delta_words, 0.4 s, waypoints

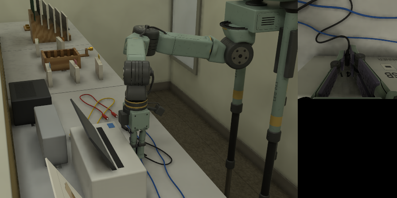R -34 605 1017, -2 100 0, 37 1 -93, 10. Base. Camera 666, 0 39 92, 100 -1 0

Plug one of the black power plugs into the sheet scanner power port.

R left 4 near 2 cw 1 tipright 1 close 10 B500500500
